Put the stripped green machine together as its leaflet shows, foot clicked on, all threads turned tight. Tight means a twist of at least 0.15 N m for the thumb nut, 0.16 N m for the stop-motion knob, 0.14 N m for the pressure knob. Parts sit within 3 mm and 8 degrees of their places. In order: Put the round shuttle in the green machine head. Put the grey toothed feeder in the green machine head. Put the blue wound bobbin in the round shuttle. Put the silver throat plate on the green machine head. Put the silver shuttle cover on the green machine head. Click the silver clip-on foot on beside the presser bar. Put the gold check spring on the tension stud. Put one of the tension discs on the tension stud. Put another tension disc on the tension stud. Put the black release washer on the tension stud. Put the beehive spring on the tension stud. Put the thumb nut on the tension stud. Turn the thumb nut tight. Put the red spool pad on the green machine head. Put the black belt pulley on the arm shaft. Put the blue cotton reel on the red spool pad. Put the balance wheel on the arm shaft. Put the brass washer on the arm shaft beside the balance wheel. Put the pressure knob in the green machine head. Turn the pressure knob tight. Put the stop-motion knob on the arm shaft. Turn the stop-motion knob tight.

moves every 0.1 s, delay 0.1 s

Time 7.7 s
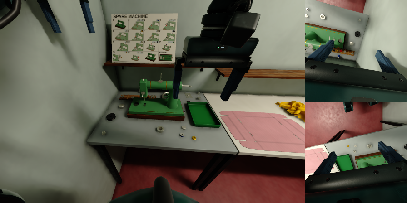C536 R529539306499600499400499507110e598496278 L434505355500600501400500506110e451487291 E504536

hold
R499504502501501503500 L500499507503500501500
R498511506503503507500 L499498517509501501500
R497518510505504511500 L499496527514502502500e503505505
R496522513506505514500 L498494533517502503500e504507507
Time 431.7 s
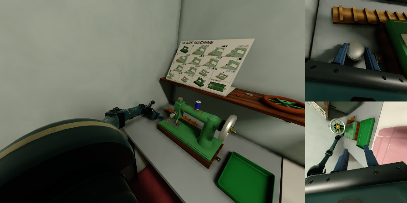C529 R648585241462535586558581493039e606566152 L516637433573557537545501411043e456578346 E550529

L501458494505502495500
L510451492509504491500e471483499
L517447492511505489500
L520446492511505488500
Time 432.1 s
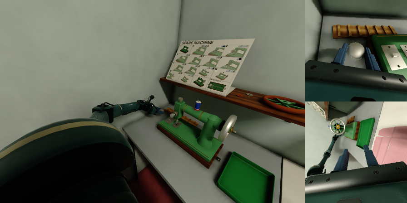C529 R648585241462535586558581493039e606566152 L517622431577549539543504410043e443571346 E550529

L521447490511504488500
L522448489512503489500
L522449487512503490500
L523450485512503490500
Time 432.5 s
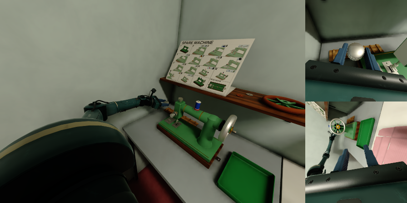C529 R648585241462535586558581493039e606566152 L527598427587527541539514409043e437568344 E550529

L524451482512502490500
L524454480511501491500
L524456476511500492500
L523458473511499492500
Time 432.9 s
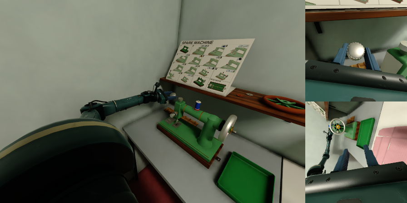C529 R648585241462535586558581493039e606566152 L537577419590509542539525411043e434568343 E550529

L524461469512498493500
L524466467511498494500
L525470463511497495500
L525473461511496495500
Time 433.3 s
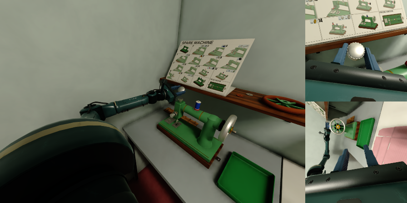C529 R648585241462535586558581493039e606566152 L548562405589493545544535418043e434569343 E550529

L525478459511495496500e512510502
L525482458511494497500e516513502
L525486456510493498500
L525487455510493498500
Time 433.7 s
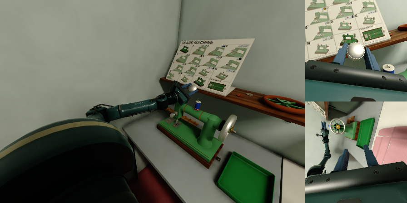C529 R648584241462535586558581493039e606566152 L558553388584481550553545428043e438573343 E550529

L525491456510492499500
L525493457509492500500
L525495456509491501500
L525497456509489502500
